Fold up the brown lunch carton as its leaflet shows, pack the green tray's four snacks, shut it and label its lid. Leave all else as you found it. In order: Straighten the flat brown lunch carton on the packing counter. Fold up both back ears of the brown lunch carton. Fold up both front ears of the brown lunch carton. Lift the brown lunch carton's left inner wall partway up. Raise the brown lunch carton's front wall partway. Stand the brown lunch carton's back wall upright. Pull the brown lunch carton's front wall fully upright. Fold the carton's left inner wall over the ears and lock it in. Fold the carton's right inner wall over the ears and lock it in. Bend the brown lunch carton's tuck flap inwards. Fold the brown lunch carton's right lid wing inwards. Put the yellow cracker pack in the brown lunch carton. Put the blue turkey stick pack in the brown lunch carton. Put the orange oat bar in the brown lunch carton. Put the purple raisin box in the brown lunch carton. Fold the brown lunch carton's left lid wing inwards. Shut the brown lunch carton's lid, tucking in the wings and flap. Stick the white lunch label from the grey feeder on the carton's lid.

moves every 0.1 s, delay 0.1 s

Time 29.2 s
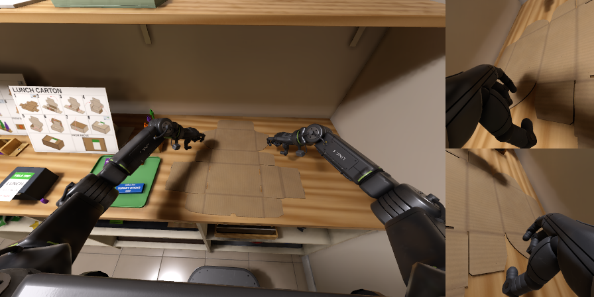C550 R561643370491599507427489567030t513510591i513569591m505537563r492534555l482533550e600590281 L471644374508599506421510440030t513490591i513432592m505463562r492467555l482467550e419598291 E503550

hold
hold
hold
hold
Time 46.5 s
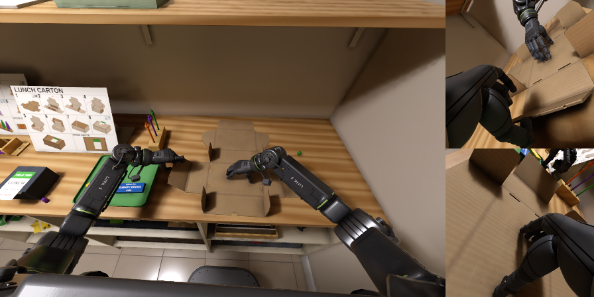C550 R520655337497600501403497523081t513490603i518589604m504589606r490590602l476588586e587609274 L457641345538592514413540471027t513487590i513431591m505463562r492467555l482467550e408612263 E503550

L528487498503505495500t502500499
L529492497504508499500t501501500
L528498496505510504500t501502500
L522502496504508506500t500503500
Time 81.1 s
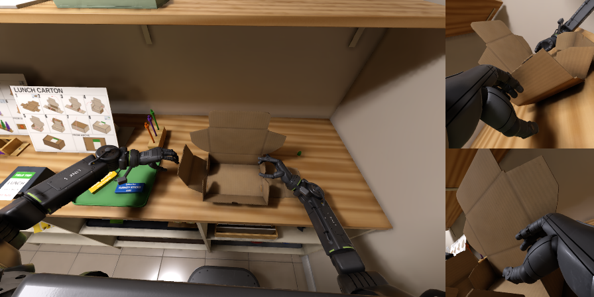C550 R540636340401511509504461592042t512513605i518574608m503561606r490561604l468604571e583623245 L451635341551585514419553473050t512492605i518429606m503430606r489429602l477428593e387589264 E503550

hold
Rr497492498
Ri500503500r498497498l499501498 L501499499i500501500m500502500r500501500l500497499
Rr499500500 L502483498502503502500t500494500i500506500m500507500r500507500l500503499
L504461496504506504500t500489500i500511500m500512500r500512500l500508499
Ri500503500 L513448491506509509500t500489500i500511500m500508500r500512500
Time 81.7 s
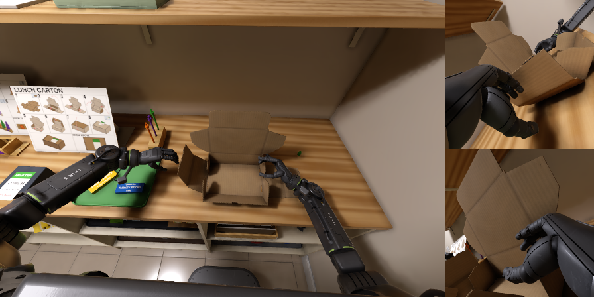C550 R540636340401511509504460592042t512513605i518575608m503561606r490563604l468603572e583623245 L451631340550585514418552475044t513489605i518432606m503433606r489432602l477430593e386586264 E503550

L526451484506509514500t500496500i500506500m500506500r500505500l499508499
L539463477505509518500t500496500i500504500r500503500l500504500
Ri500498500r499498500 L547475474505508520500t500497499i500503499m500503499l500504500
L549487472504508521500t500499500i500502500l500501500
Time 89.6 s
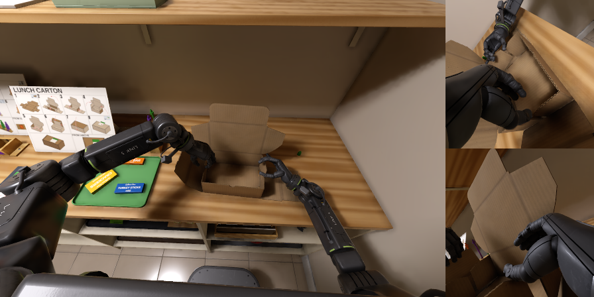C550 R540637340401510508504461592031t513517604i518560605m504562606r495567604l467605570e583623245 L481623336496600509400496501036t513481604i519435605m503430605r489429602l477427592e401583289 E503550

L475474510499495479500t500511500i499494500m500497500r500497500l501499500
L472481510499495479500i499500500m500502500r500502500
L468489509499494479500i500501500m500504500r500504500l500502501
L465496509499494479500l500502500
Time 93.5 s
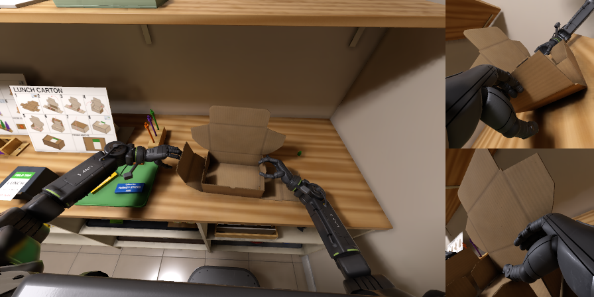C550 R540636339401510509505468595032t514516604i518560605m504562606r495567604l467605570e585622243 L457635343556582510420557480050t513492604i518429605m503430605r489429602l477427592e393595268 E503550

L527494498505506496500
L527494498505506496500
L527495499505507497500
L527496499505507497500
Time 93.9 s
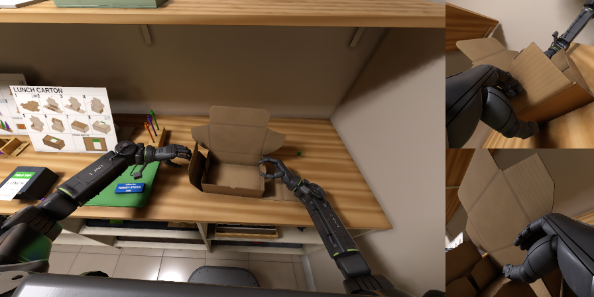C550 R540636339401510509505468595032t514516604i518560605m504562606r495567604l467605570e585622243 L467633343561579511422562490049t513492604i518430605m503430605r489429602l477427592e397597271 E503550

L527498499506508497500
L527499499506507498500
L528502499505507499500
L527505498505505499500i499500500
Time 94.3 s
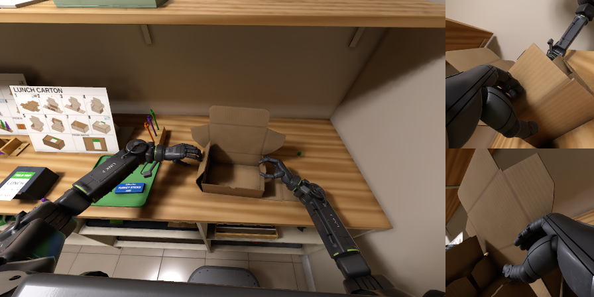C550 R540636339401510509505468595032t514516604i518560605m504562606r495567604l467605570e585622242 L476632343564576510423564501050t513492604i518429605m503430605r489429602l477427592e402600275 E503550

L525508498503504499500
L523510498503502500500
L521512499502501505500i500501500
L518514499502501511500
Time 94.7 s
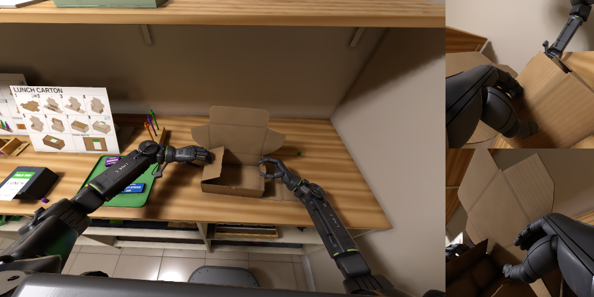C550 R540636339401510509505468595032t514516604i518560605m504562606r495567604l467605570e585622242 L484636342564576511423564506049t513492604i517430605m503430605r489429602l477427592e407603277 E503550

L514513499502500516500
L510512498502500520500i501500500
L507512498502500522500
R500506497 L506511499502500523500
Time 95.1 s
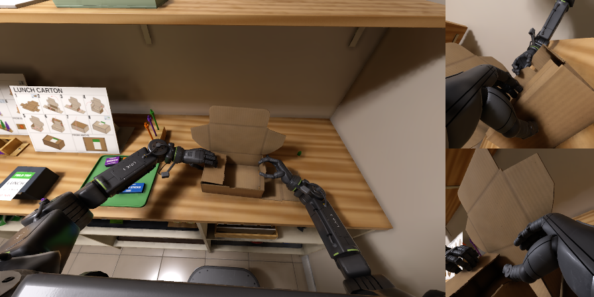C550 R540636339401510509505468595032t514516604i518560605m504562606r495567604l467605570e585622243 L488641342546588512411545508050t513492604i517428605m503429605r489429602l477427592e407599281 E503550

L505511499503500523500
L504511499503500523500i500502500
L504511499503500523500
L504510499502500521500m501500500
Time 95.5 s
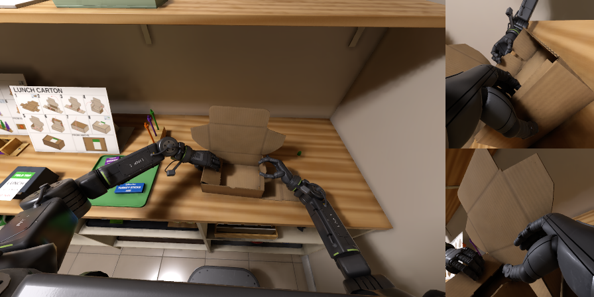C550 R540636339401510509505468595032t514516604i518560605m504562606r495567604l467605570e585622243 L489645342520597515402519509050t513492604i518429605m503429605r489429602l477427592e408593288 E503550

L503507500502500515500
hold
hold
Lm499500500
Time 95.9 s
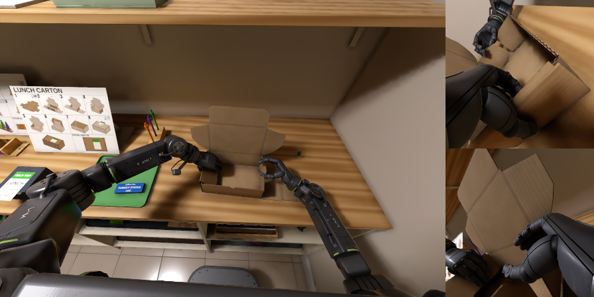C550 R540636339401510509505468595032t514516604i518560605m504562606r495567604l467605570e585622243 L489647342507598517401505509050t513492604i518429605m504429605r489429602l477427592e409591291 E503550

hold
Lt500496500m499503500r500503500l500503500
L497502500502500499500t500494500m500505500r500505500l500506500
L494504499504500497500r500505500
L491506499506499496500t500492500i500505500m500502500r500504500l499504500
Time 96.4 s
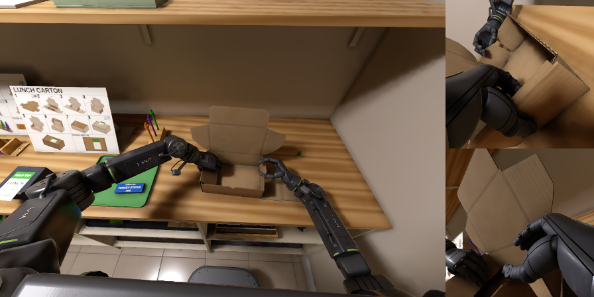C550 R540636339401510509505468595032t514516604i518560605m504562606r495567604l467605570e585622242 L488647342508598519401507509045t513488604i518429605m503431605r489433602l477432592e408592290 E503550

L491507499506499495500
L492507500505500495500t500494499i500506500m500503499r500504500l500503500
L494508500502500495500i500506500m500504500r500504500l500503500
L496507500t500496500i500506500m500504500r500504500l500504500
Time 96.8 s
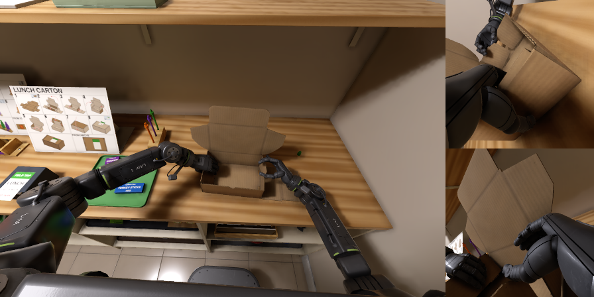C550 R540636339401510509505468595032t514516604i518560605m504562606r495567604l467605570e585622243 L486650342514596524401512509035t513481604i518433605m503433605r489436602l477435592e406593286 E503550

L498508500500500498500t500505501i500502500m500502500r500499500l500498500
L499508499i500501500r500497500
hold
hold
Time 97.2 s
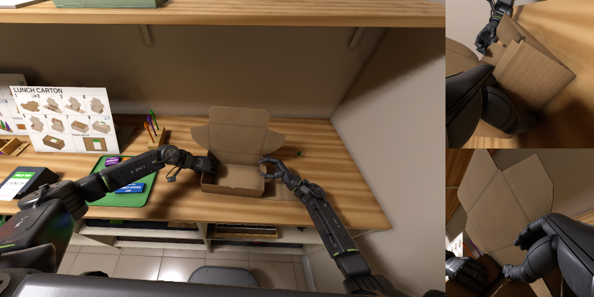C550 R540636339401510509505468595032t514516604i518560605m504562606r495567604l467605570e585622243 L485652343516596524401514509038t513485605i518435605m503435605r489435602l477434592e406595285 E503550

R500500500500500500500 L500500500
Li500502500r500501500
hold
Rt496501500l500499501 Lm501501500
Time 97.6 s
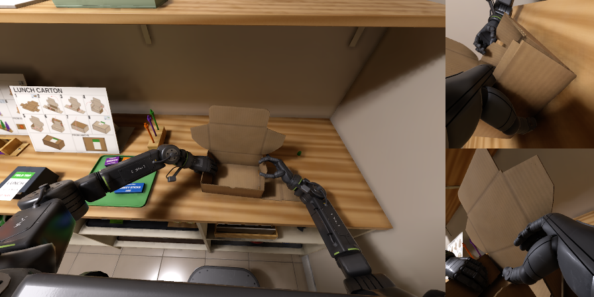C550 R540635339401511509505468595036t513512604i518560605m504561606r494565604l467605570e585622243 L485652342516596524401514509039t513486605i518435605m503435605r489435602l477434592e406594285 E503550

hold
Rt497503501 L499501499
L498504499i500502500m500502500
L498507498
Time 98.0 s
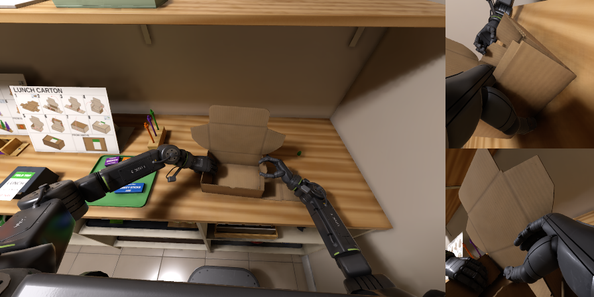C550 R540636339401511509505468595033t511515605i518560605m504561606r494566604l468604572e585622243 L485652342516596524401514509039t513486605i518435605m504435605r489435602l477434592e406594285 E503550

Rt499498499 L498509498i500503500
L499511498
L499512499
L499514499
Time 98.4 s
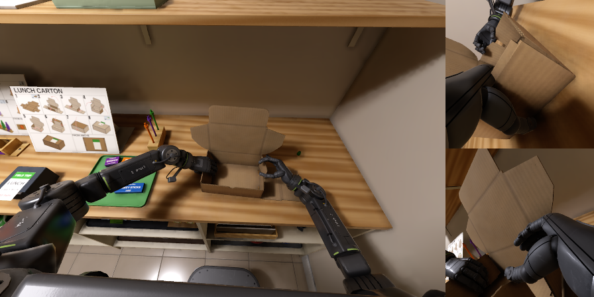C550 R540636340401510509505468594033t510515604i518560605m504561606r494566604l468604571e585622244 L485652343516596524401514509037t513486605i518436606m504436605r489435602l477434592e406595286 E503550

L499515499
L499516499m500499500
Rt500498500 Li500500499
Rt500497500
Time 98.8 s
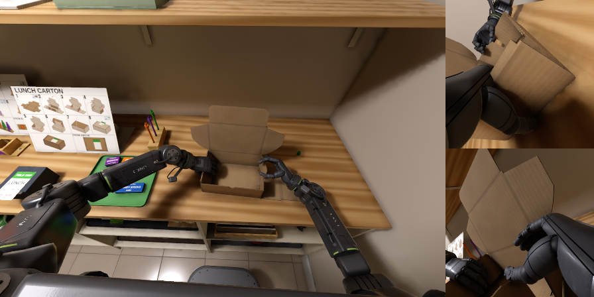C550 R540636340401510509505468595033t511515604i518560605m504562606r494566604l468604571e584622244 L486653343515596523401514509037t513486605i518437605m504436605r489435602l477434592e407595287 E503550

Rt500496501
Rt500495501
Rt499494501
hold
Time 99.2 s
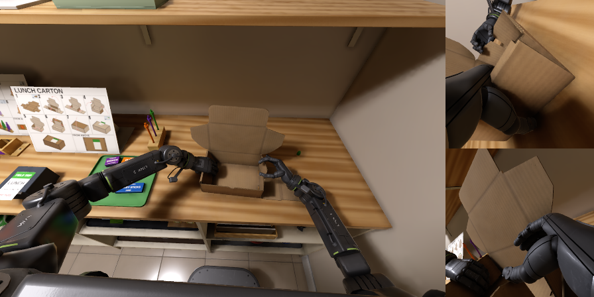C550 R540636340401510509505468595036t513513605i518560605m504562606r494566604l468604571e584622244 L486653343514596523401513509038t513486605i518436605m504435605r489435602l477434592e407595287 E503550

Li499500501
hold
Lt500498500i500499501m500502500r500502500l500503500
L496506500502501500500t500495500m500505500r500505500l500505500
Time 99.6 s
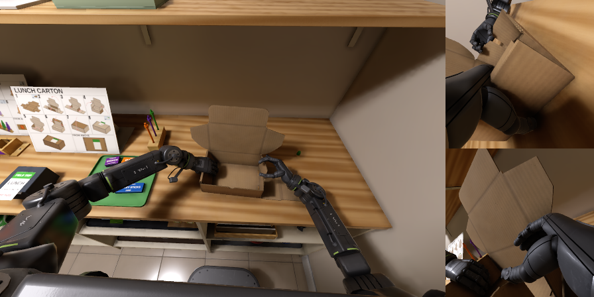C550 R540636340401510509505468595037t513511605i518560605m504562606r494566604l468604571e584622244 L486654343514596523401512509038t513486605i517435606m504435605r489435602l477434592e407595287 E503550

L495501500502501502500l500505500
L494498500502501504500t500495500m499500500r500505500l500505500
L494495500502501505500t500496500m500498500r500505500l500505500
L495494499502501504500t500496500r500501500l500505500
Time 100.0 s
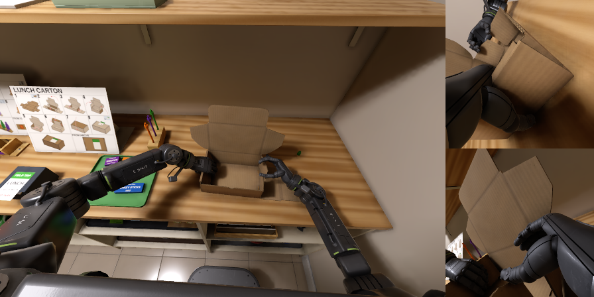C550 R540636339401510509505468595038t514510605i518560605m504562606r494566604l468604571e585622243 L485653342509597524401507509032t513480605i518434606m503437606r489440602l477440592e406593287 E503550

L496494499502500503500t500496500r500500499l500505500
L496495499t500496500r500499500l500505500
L497496499t500496500l501500500
L497498499500500498500t500496500
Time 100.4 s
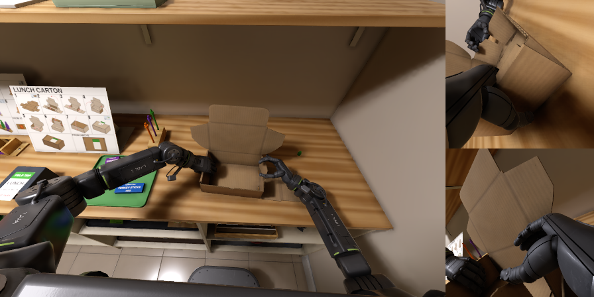C550 R540636339401510509505468595038t514510605i518560605m504562606r494566604l468604571e585622242 L483651342506596526401504510028t513476605i518434606m504436606r489439602l476444592e405592286 E503550

L497499500499500495500t500496500
L497499500499500492500t500496500l500501500
L498499500499500491500t499496500l500501500
L498499499499500492500t499496500l500501500
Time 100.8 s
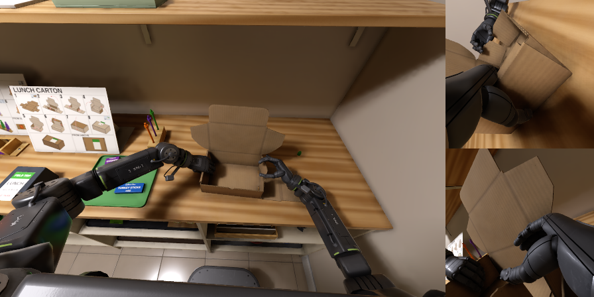C550 R540636339401510509505468595038t514510605i518560605m504562606r494566604l468604571e585622242 L483651342513596525401511510023t513471605i518434606m504436606r489439603l477441592e404593285 E503550

L498500499499500493500t500496500l500501500
L499500499500500498500t500496500l500501500
L500500499501500503500t500496500l500501500
L501500499501500506500t500495500l500500499
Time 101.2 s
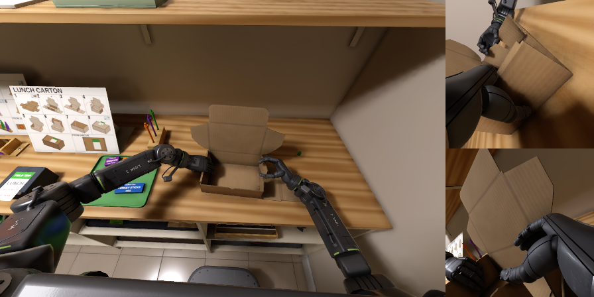C550 R540636339401510509505468595038t514510605i518560605m504562606r494566604l468604571e585622243 L483651342517596524402515510019t513467605i518434606m504436606r489439603l477440592e404594284 E503550

L501500499501499506500t502485493i500510498m500505498r500503499l500501500
Lt504470482i500519495m500510497r501505499
Lt507461469i499526492m500514496r501507498l500503500
L502500500500500501500t506465472i499518493m500510497
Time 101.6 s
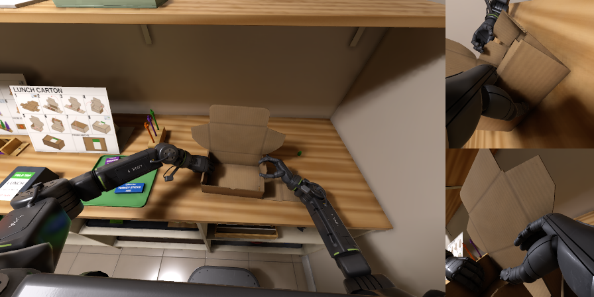C550 R540636339401511509505468595038t514510605i518560605m504562606r494566604l468604571e585622243 L482651342511596525401509509004t513460602i518444604m504443604r490442602l477440592e404593285 E503550

Lt506465473i499518494m500509498r500506499l500503500
Ll500503500
Lm500508497
Ll500503499
L501500499500500499500t506466475i500516494
L499502499499500493500t505472482i500512496m500505498
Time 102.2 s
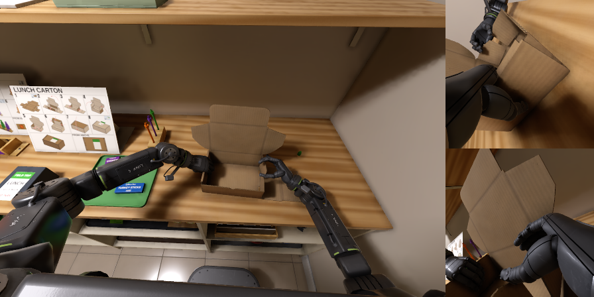C550 R540636339401511509505468595038t514510605i518560605m504562606r494566604l468604571e585622243 L483651342511596525401508510003t513460603i517445604m503444604r489443602l477442592e405592285 E503550

L497504499499500487500t503479488i501507498m500502499r500503499l500502500
L496506500499499487500t503483491i501505499m500501500
L496509500499499491500t502485493i500502499m501500500r500502500l500501500
L496511500t502486494i500499500m500499501r500501500
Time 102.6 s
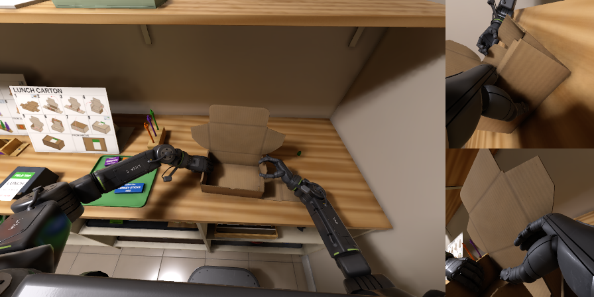C550 R540636339401510509505468595038t514510605i518560605m504562606r494566604l468604571e585622243 L482651343520595524402519510006t513463603i518446604m503444604r489444602l476440591e403595283 E503550

L495514500t502486494i500501499m500499500r500502500l500502500
L495516500t502487495i500501500l501502501
L495518500t502488495
L495518500i500501500l501502501
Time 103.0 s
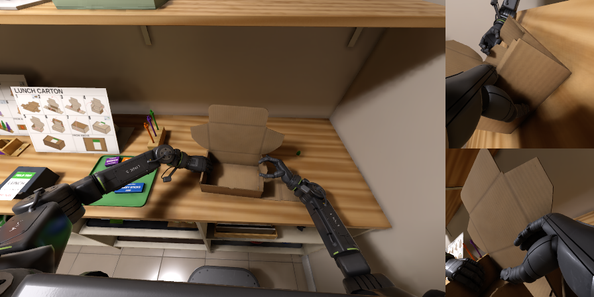C550 R540636340401510509505468594038t513510605i518560605m504562606r494567604l468604571e584622244 L482652344521595524402520510007t512464604i518444604m503443604r489443602l476437591e404595284 E503550

Lt502489496l501502500
Ll501501500
hold
L496513500i500500501m500499500
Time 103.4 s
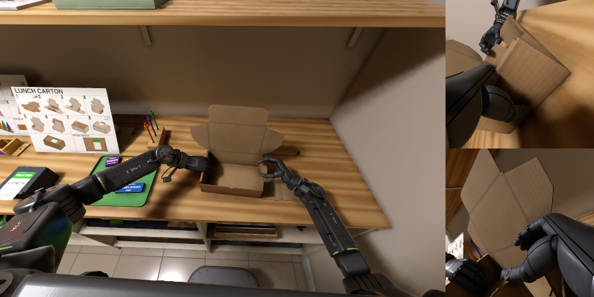C550 R540636340401510509505468594038t513511605i518560605m504562606r494567604l468604571e584622244 L482652344522595523402520510008t511464604i518445604m503443604r489444602l476434591e403595284 E503550

L496509500500500498500t502489496
L497509500501500499500
Li500501499
L497509500
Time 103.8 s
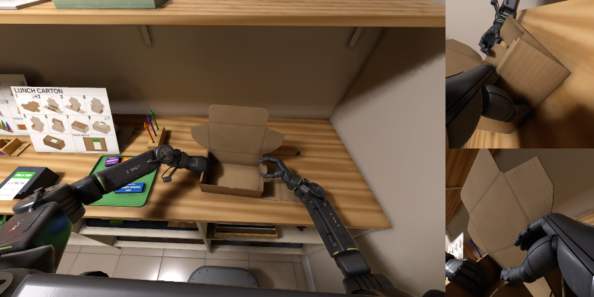C550 R540636340401510509505468595038t513510605i518560605m504562606r494566604l468604571e584622244 L482652343521595524402519509008t512464604i518444605m503442604r489443602l476434591e404595284 E503550

hold
hold
R494499501 L497509500500500500500t503486494i500502500m500501500
R491495502 L498508500501500502500t505473485i499510497m500505499r501504499l501503500
R491487501t498499500 L498508500501500504500t508462471i499518493m501509497r501505498l501504500
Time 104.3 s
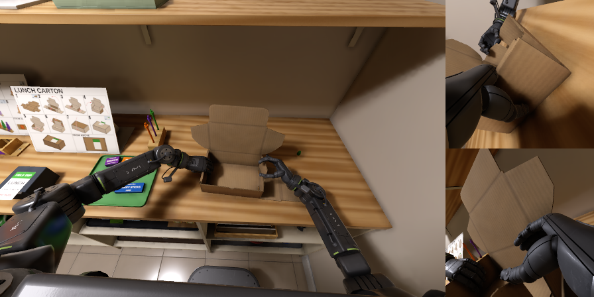C550 R539635340401510509505468595039t512509605i518560605m504562606r494566604l468604571e584622244 L482652343520595524402518509007t512463603i518445604m503443604r489443602l476434591e404595284 E503550

R495480501t498501499 L500508499501500505500t508462471r501506498
R500474499502499498500 L501508499501500506500i500518493m500509497r500507498l500504500
R505472499505498495500t499501500 L502508499501500507500m500509497r500507498
R508478498509497490500l502500500 L502508499501500507500l500504500
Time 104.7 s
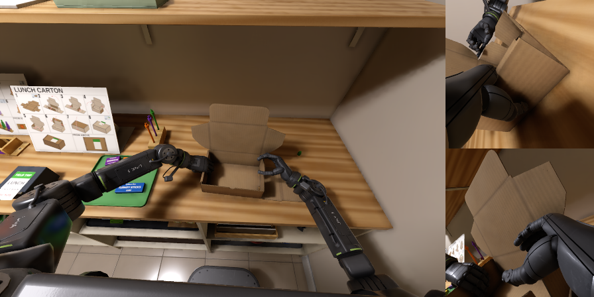C550 R539628340401512508504467594038t510510605i518560605m504561606r494565604l466604571e589620243 L482652343514596524401512510004t512460602i517445604m503444604r489443602l477438591e405593286 E503550

R510485497512496486500l504500500 L503508499502500507500
R512491496514495484500l506500500 L503508498501500506500l500503500
R513493496514495484500l507499500
R513495496514495484500l506499501e511493504
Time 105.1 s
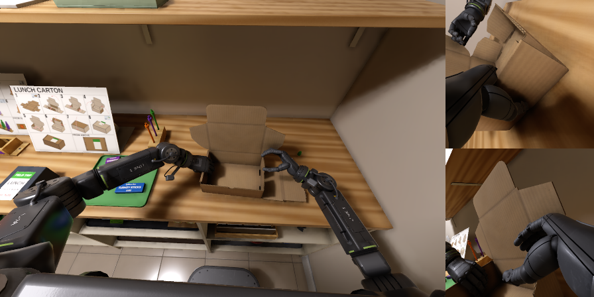C550 R542624339404527506493455589038t510510605i518560605m504561606r494565604l469604571e596617243 L483652343508597525401506511003t512461603i518445604m504444604r489444602l477442591e405592287 E503550

R512495497514495483500l502500501e510493504 Ll500502500
R511495496515494483500l497499502 L500508499
R511495496515494483500l493499502
R512495496514495483500l489499500
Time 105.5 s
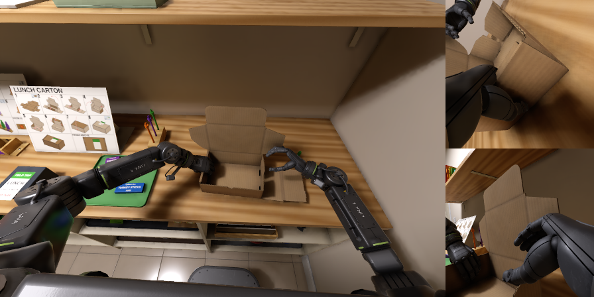C550 R546622337411545507477443579038t510510605i518560605m504561606r494565604l470603572e599614245 L483652343507596525401505510003t512461603i518445604m504444603r489444602l477443591e405592287 E503550

R512495496514495483500l490500498 Ll501502500
R512494496514495484500l494501497
R511495496514495484500l501504494
R511495496514495484500l510506493
